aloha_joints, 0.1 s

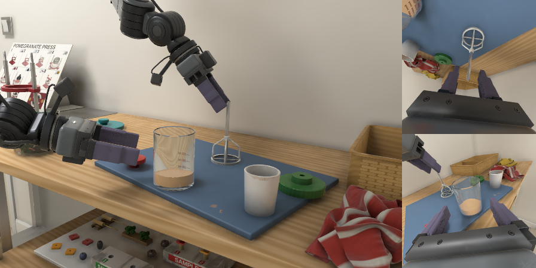R joints -25 2 -24 69 -27 23 153, 231 70 88, 60 76 -24, 78 -62 0, 94. L joints -44 14 -17 115 39 -35 17, 254 308 149, 55 30 -78, -48 88 0, 44. Torso joints 728. Base. Camera 724 -308 275, -63 74 -25, 75 66 3
[-0.765, 0.241, -0.291, 2.012, 0.674, -0.611, 0.302, 0.47, -0.430, 0.036, -0.424, 1.199, -0.479, 0.398, 2.662, 1.00, 0.728, 0.000, 0.000, 0.000]

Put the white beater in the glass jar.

[-0.716, 0.263, -0.280, 1.962, 0.636, -0.629, 0.351, 0.34, -0.431, 0.037, -0.424, 1.200, -0.480, 0.397, 2.662, 1.00, 0.728, 0.000, 0.000, 0.000]
